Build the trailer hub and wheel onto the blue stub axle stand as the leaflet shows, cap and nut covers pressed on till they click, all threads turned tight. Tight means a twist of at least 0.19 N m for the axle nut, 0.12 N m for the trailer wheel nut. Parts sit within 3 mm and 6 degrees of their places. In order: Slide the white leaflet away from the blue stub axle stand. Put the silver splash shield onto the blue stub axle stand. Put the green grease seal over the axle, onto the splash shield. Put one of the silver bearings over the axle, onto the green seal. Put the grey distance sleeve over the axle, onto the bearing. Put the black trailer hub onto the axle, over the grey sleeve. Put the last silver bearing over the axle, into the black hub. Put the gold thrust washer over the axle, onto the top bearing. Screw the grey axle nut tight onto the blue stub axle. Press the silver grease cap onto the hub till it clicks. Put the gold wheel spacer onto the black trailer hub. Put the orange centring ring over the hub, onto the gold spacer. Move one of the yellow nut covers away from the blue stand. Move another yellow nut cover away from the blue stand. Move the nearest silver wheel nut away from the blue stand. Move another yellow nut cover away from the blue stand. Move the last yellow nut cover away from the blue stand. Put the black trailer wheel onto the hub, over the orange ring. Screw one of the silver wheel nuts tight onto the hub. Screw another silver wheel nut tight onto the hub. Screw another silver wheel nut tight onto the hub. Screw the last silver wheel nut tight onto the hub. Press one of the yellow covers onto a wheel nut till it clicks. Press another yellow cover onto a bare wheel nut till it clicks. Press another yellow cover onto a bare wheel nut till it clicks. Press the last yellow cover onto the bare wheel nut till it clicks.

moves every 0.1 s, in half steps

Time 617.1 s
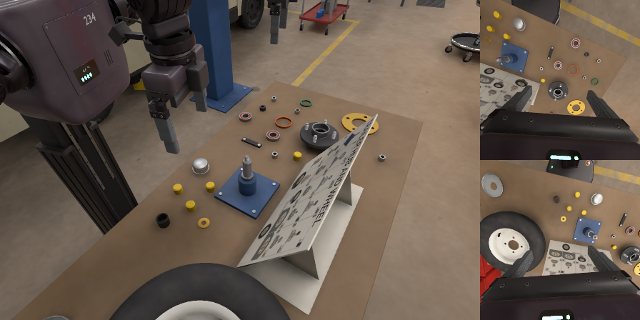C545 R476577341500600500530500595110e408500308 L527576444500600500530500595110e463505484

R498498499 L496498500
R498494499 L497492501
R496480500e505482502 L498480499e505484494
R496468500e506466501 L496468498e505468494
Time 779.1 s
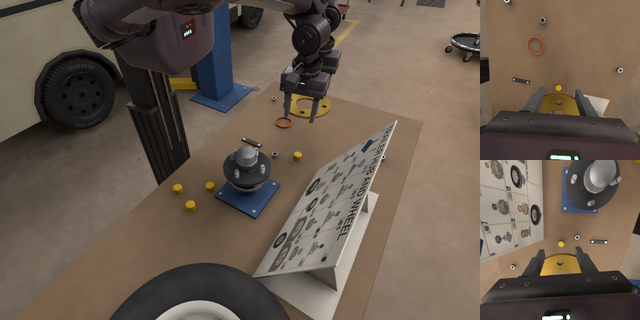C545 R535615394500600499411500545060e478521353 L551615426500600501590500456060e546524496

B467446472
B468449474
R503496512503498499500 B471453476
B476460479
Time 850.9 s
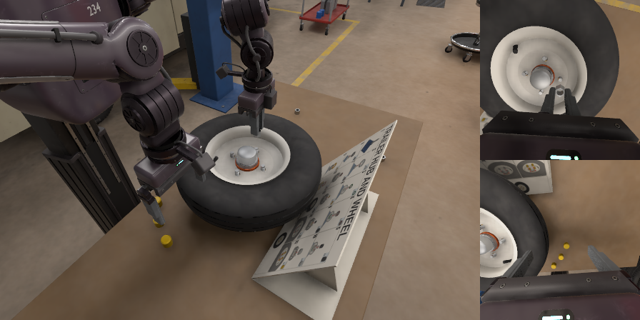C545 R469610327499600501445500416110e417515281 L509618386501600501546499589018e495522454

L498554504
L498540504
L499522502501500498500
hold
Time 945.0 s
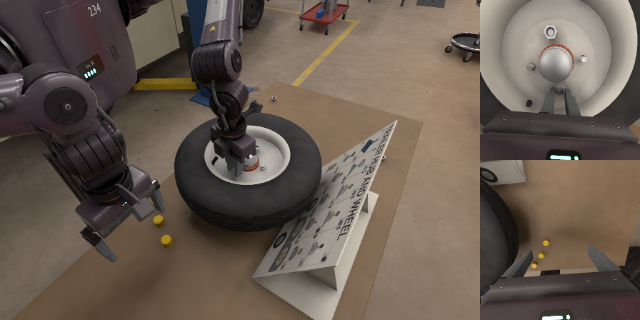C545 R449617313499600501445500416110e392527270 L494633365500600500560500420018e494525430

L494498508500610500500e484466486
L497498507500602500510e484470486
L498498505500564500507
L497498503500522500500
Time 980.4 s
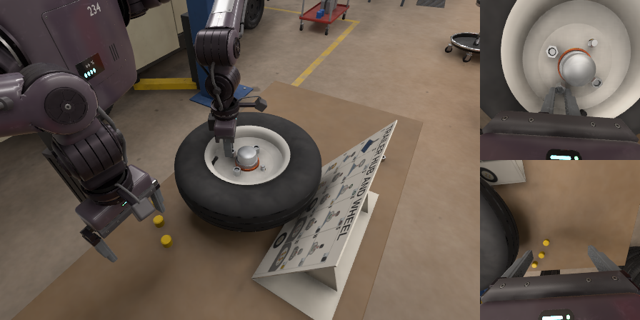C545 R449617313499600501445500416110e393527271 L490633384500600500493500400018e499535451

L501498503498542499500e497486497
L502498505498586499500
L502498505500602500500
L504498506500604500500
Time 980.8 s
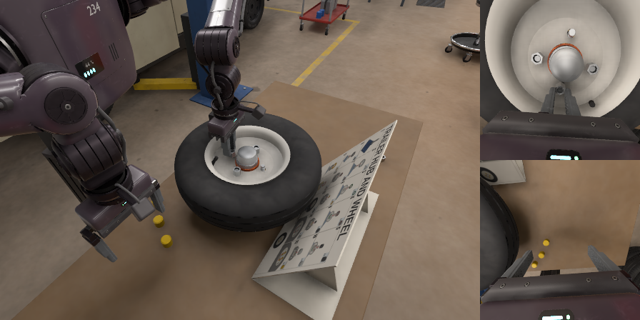C545 R449617313499600501445500416110e393527271 L490633384500600500446500416018e498532450

L505498504498606499500e494476495
L505498504498606499500
L505498502500604500500
L504498502500596500510
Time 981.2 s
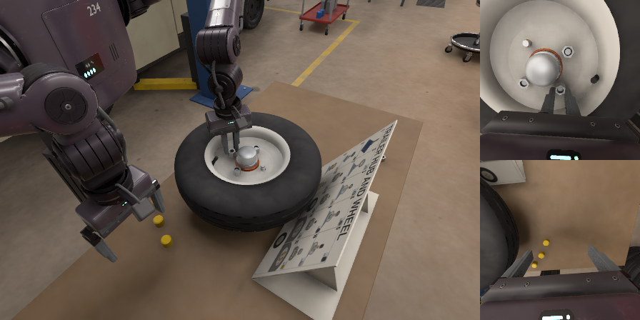C545 R449617313499600501445500416110e393527271 L491633385500600501402500480018e497527449

L502498501498560499507e494482493
hold
hold
L499498502500492500500
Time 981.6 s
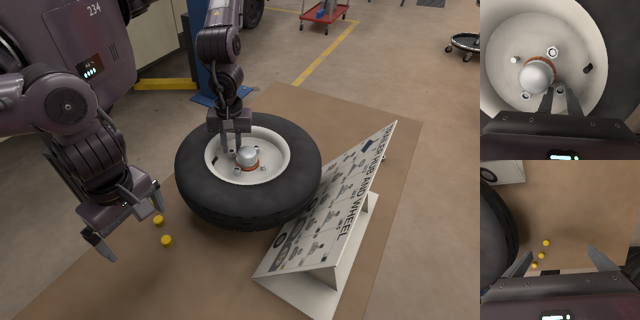C545 R449617312499600501445500416110e393527271 L492633385500600500400500506025e496524448

L497498503500454500500
L492498503500412500500
L493498501500394500500
L494500499500390500500e506524505
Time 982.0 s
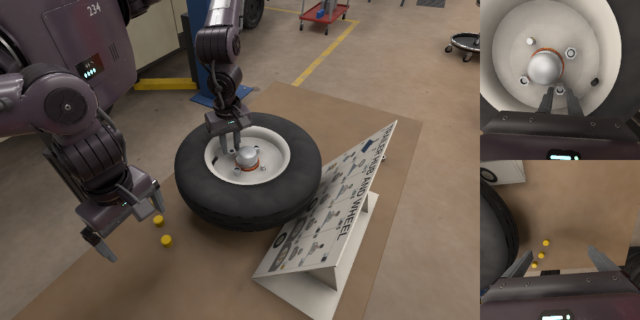C545 R449617313499600501445500416110e393527271 L491632385500600500412500453025e497528450

L494500499500390500500
L495498498500390500500
L495498496500390500500
L497500497500390500500e504520500
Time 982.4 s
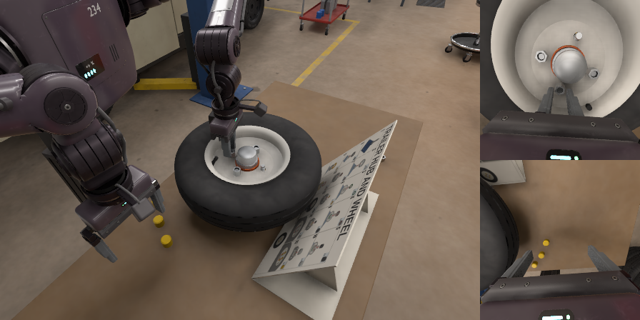C545 R449617312499600501445500416110e392527271 L490632384500600500466500406025e499534451

L499500497501390498500e501504492
L500498496501398498484e500498489
L499498497500436500500
hold
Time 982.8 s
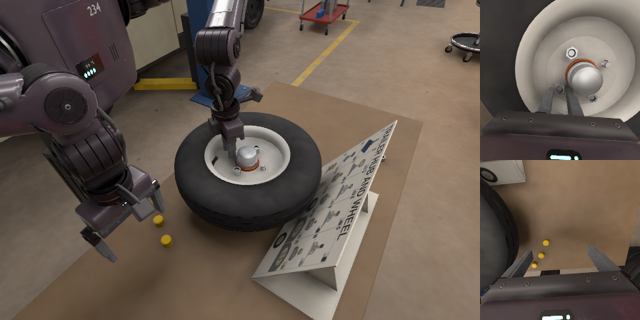C545 R449617312499600501445500416110e393527271 L490632382500600500543500410021e499535450

L498498504498496499500
L499498502498500499500
hold
L499498502500508500500
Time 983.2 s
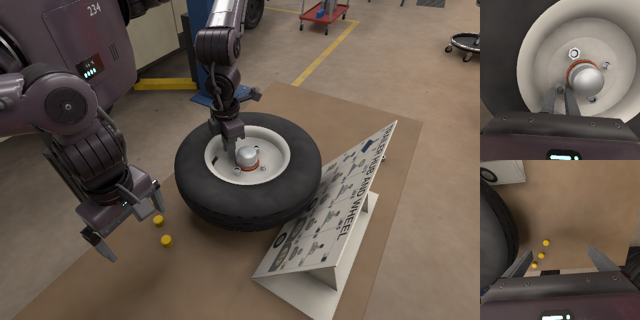C545 R449617313499600501445500416110e393527271 L490632383500600500545500410018e499535450

L498498504500548500500e498486499
L499500506500588500500
L499500508500606500500
L500500509500610500500e494472495
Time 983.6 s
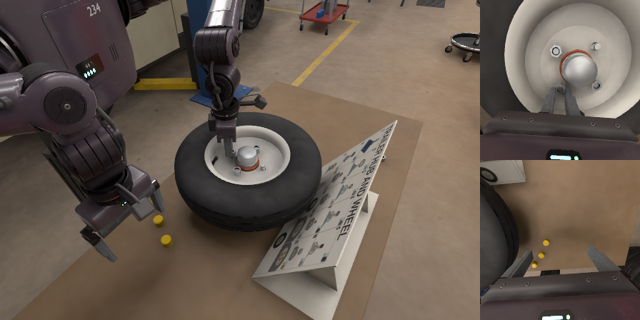C545 R449617313499600501445500416110e393527271 L490632384500600500491500400018e498532450

L501500507500610500500e493470492
L504500506500610500500
L504500506498610499500
L505500504498610499500e492474490
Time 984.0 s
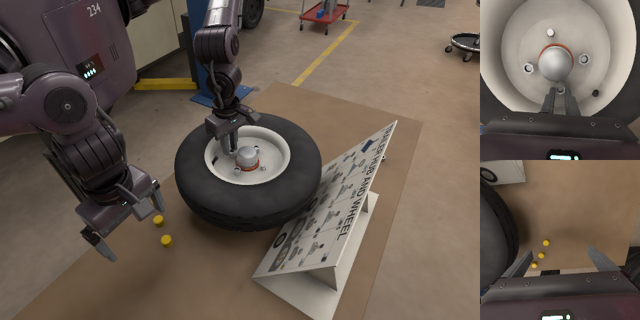C545 R449617313499600501445500416110e393527271 L491632385500600500420500440018e497526449

L505500502500610500500
L505498502500604500510
L504498502500564500507
L500498500500522500500
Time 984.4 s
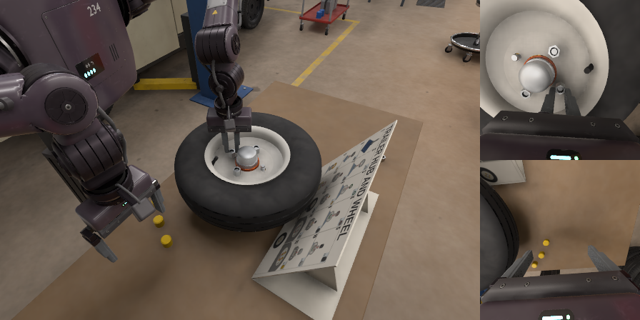C545 R449617313499600501445500416110e393527271 L492633385500600500400500505018e495521447

hold
L499500502498492499500
L497500503498452499500
L492500503500412500500e507520508
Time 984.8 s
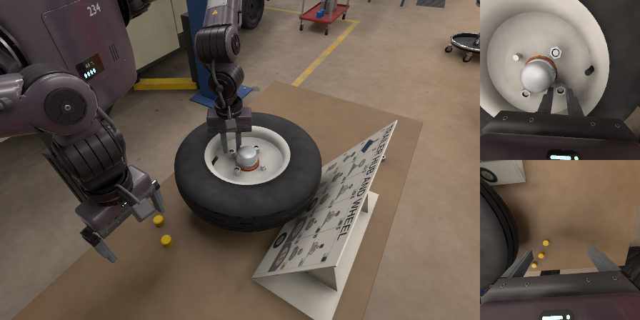C545 R449617312499600501445500416110e393527271 L492632385500600500400500492025e495522448

L493500501500394500500
L494498499500390500500
L492498499500390500500
L495500498500390500500e506522501
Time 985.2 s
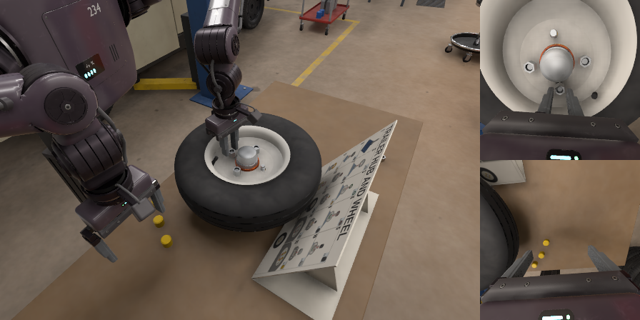C545 R449617313499600501445500416110e392527271 L490632384500600500438500421025e497528449

L497500497500390500500
L495498496500390500500
L497498497500390500500
L502498496500398500484e504520500
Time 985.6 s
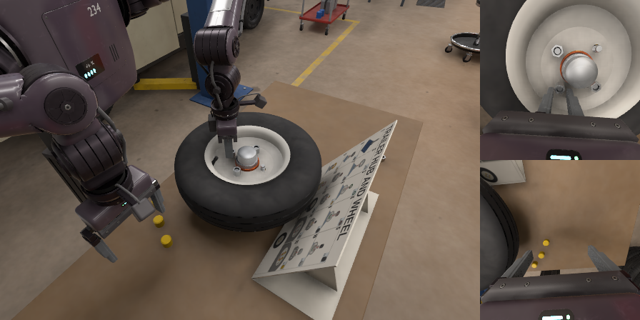C545 R449617312499600501445500416110e392527271 L490632383500600500517500401025e498533450

L500500500500436500500
L497500501500478500500
hold
hold
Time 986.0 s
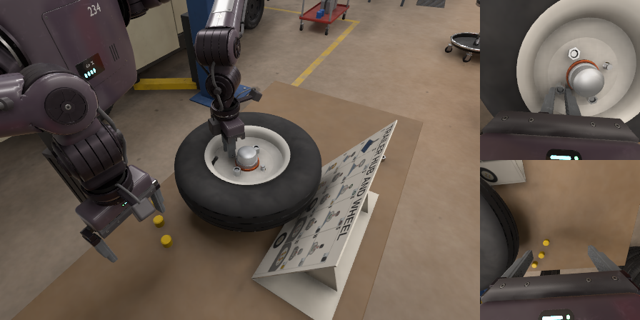C545 R449617313499600501445500416110e393527271 L490632383500600500544500410018e499534450

L499498502500500500500
hold
hold
L498498504500546500500
L497498507500594500500
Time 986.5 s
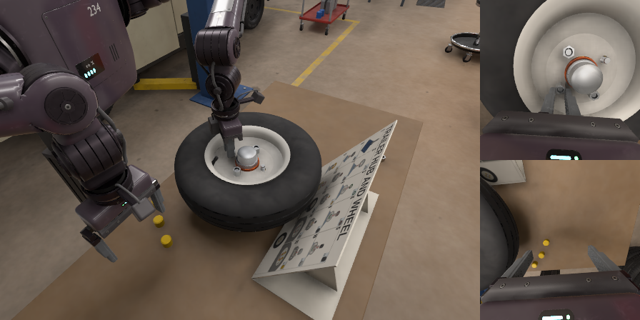C545 R449617313499600501445500416110e392527271 L490632383500600500522500402018e499534450

L499498508498610499500e494474495
L499498506500610500500
L501498507500610500500
L502498505498610499500
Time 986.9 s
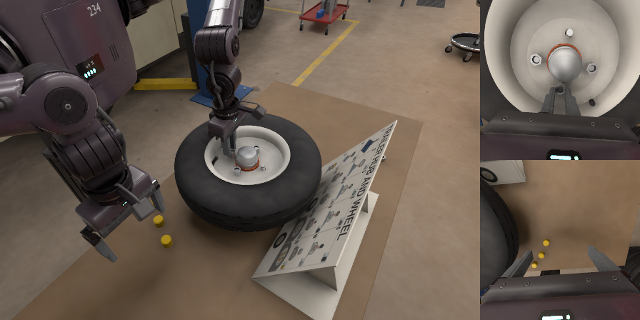C545 R449617313499600501445500416110e393527271 L490633384499600500442500418018e497528449

L504498506498610499500e492472494
L505498504498610499500
L505498502500610500500
L504498502500602500510
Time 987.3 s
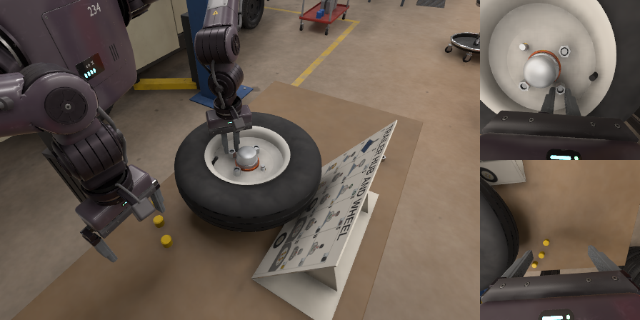C545 R449617313499600501445500416110e393527271 L491633385500600501401500488018e496523448

L502498501498564499507
hold
hold
L499498502500500500500
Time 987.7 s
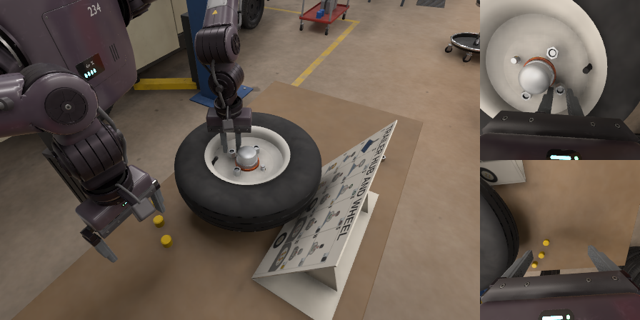C545 R449617313499600501445500416110e392527271 L492632385500600500400500507025e495521447

hold
L498500504500492500500
L496500505500452500500e504508502
L492500503500412500500
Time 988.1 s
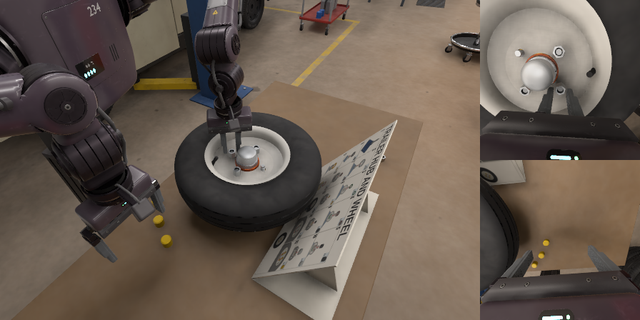C545 R449617313499600501445500416110e393527271 L491632385500600500402500482025e495522447

L492500499500394500500
L494500499500390500500
L494498499500390500500e506524505
L495498498501388498500
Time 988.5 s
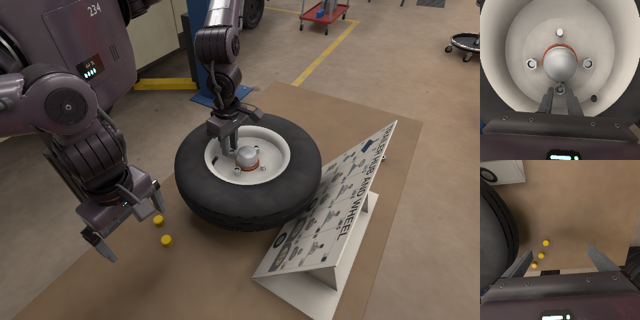C545 R449617313499600501445500416110e393527271 L490632384500600500447500415025e497528449

L495498496501390498500
L497500497500390500500
L499500497500390500500e505524498
L499500497500398500484
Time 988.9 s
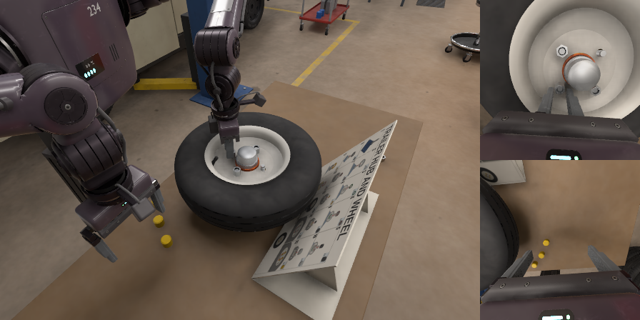C545 R449617313499600501445500416110e392527271 L490632383500600500526500404025e499533450

L499498497498436499500
hold
L499498502500496500500
hold
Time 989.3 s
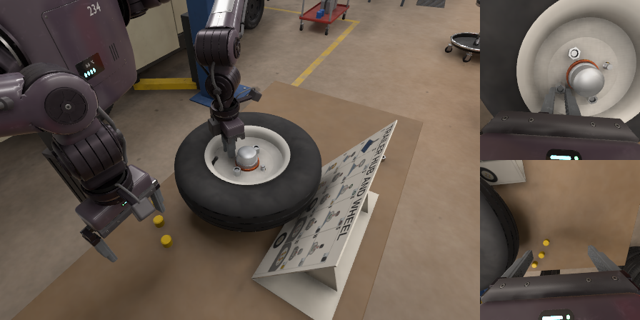C545 R449617313499600501445500416110e393527271 L490632383500600500545500411018e499535450

hold
L499500502500510500500
L498500504500548500500
L499500506500588500500e495476496
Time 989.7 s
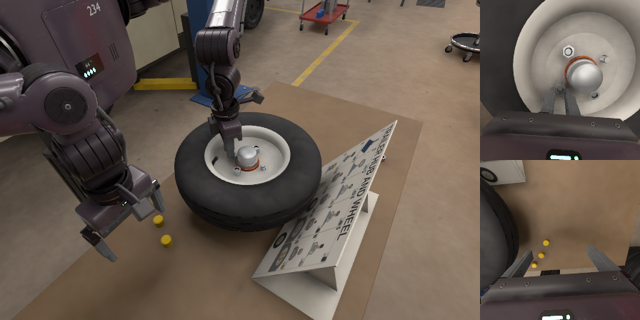C545 R449617313499600501445500416110e393527271 L490633383500600500522500402018e499534450

L499500508500608500500
L501500507498612499500
L501500507498612499500
L504500506500610500500e493472490
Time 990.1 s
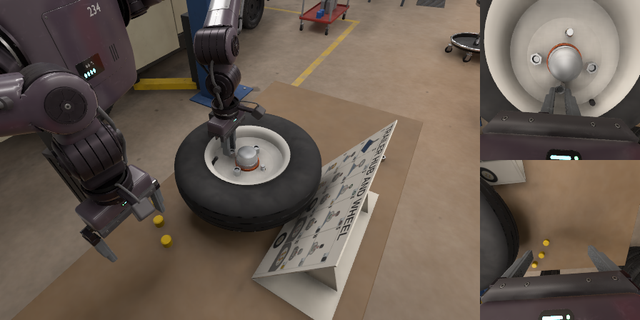C545 R449617313499600501445500416110e393527271 L490633384500600500451500413018e498529450

L505500504500612500500
L505500504498612499500
L505500502498610499500e490472489
L506500501498604499510
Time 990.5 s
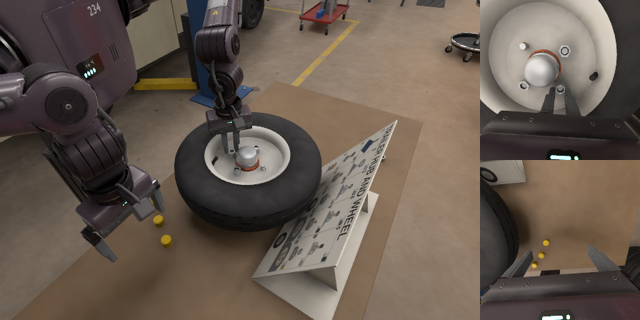C545 R449617313499600501445500416110e393527271 L491633385500600500401500487018e496523448

L503500499500566500507
hold
hold
L498498499498500499500
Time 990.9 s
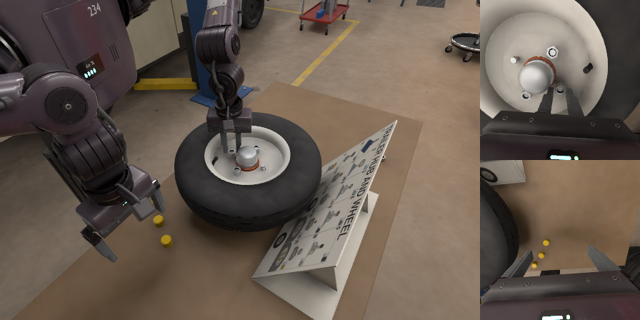C545 R449617313499600501445500416110e393527271 L492633385500600501400500507025e495521446

hold
L498498504498492499500
L497500503500454500500
L493500501500412500500
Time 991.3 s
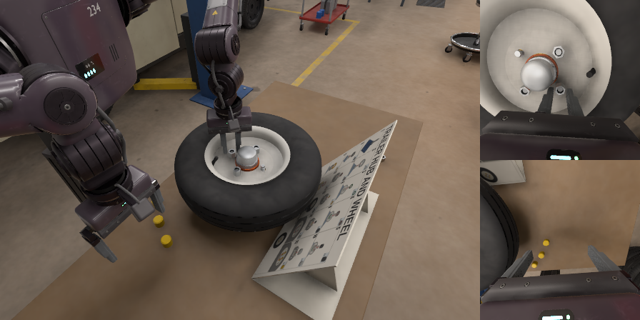C545 R449617313499600501445500416110e392527271 L491633385500600500402500483025e495522447

L493500501500392500500
L493498501500390500500e508526506
L494498499500390500500
L495498498500390500500
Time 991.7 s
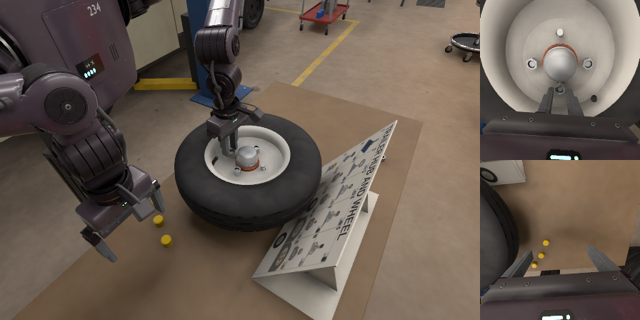C545 R449617313499600501445500416110e393527271 L490632384500600500447500415025e497528449

L495500496500390500500e506524501
L496500494501390498500
L498498495501390498500
L499498497500398500484
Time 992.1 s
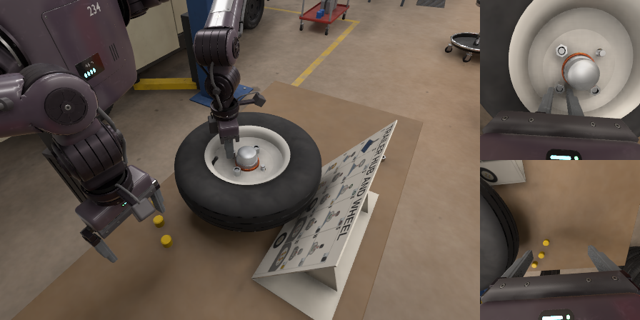C545 R449617312499600501445500416110e393527271 L490632383500600500527500404025e499533450

L500500500500436500500
hold
hold
hold
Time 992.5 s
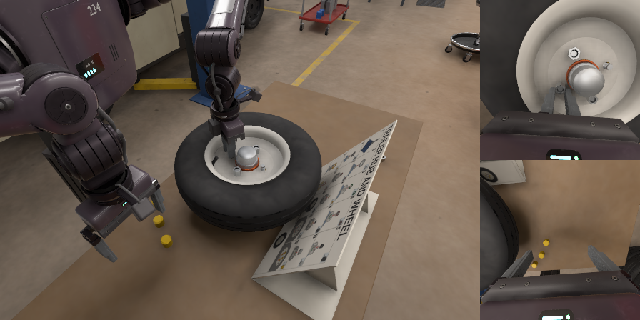C545 R449617313499600501445500416110e393527271 L490633383500600500544500410018e499536450

L499498502498500499500
L499498502498508499500e498492499
L498498504500548500500e497484497
L498498505500590500500
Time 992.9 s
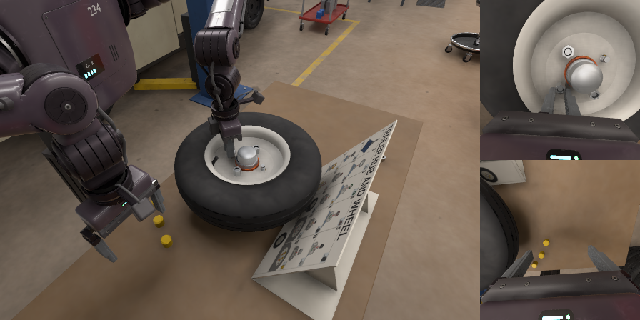C545 R449617313499600501445500416110e392527271 L490633383500600500521500402018e499534450

L498498505500610500500
L498498505500614500500e494472493
L500498504500614500500
L501498503500606500500
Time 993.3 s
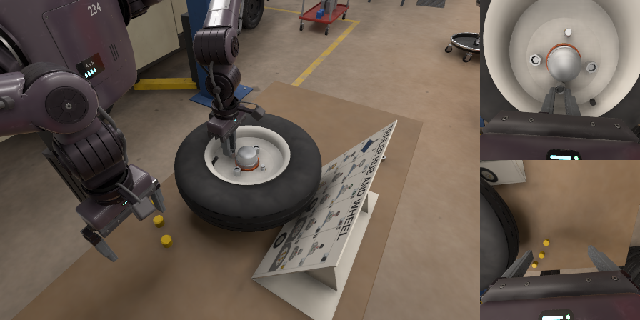C545 R449617313499600501445500416110e393527271 L490633384500600501441501419018e497529449

L500498500498566499500
L496498498497524501500
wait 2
L497498497498502499510
L497498497498502499504
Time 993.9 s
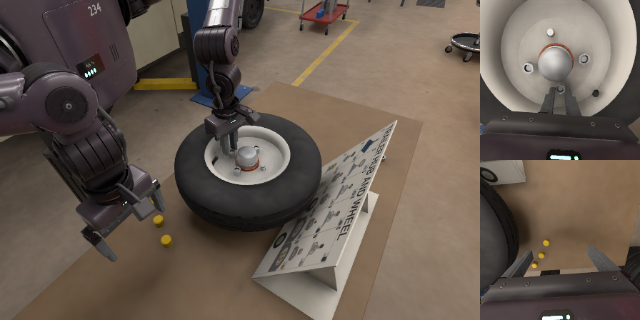C545 R449617313499600501445500416110e393527271 L490633385500600500427500432019e497527449

hold
hold
hold
hold
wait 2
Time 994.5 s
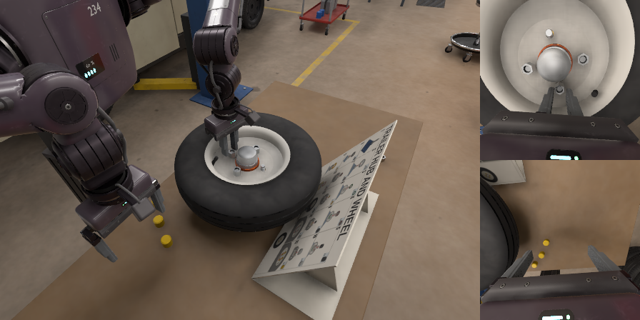C545 R449617313499600501445500416110e392527271 L490633384500600500426500433024e497527449

L502500495500478500500
L508500493500460500485e501506492
L507500494500470500500
L502498501500488500500
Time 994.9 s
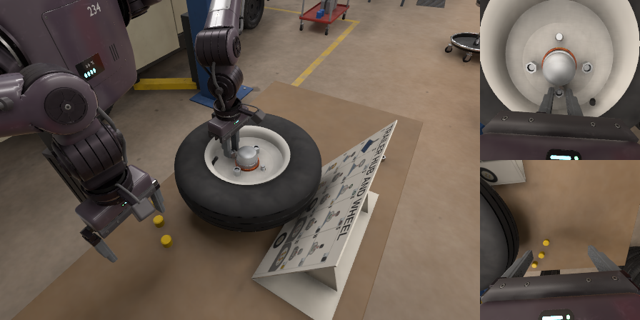C545 R449617312499600501445500416110e392527271 L492633383500600500440500420023e497528448

hold
hold
hold
L496498500499506502500
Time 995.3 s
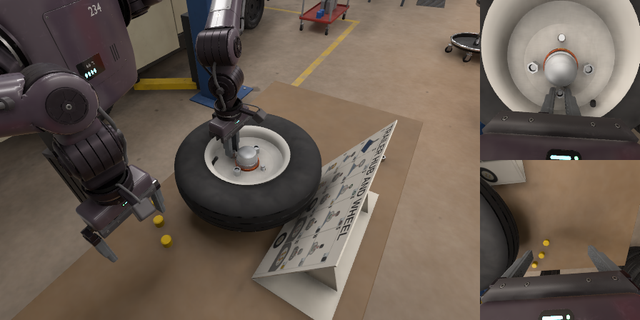C545 R449617313499600501445500416110e392527271 L492633383500600501441501419018e497528448

L494498499499530502500
L495498498498552499500
L495498498498540499500
hold
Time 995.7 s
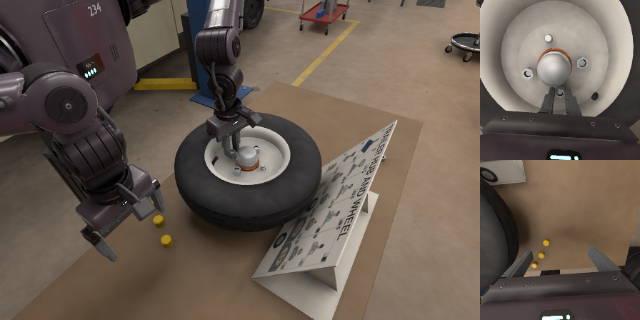C545 R449617313499600501445500416110e392527271 L492633383501600500424501435020e497526447

L495498498499506502500
hold
hold
L495498498497502501510
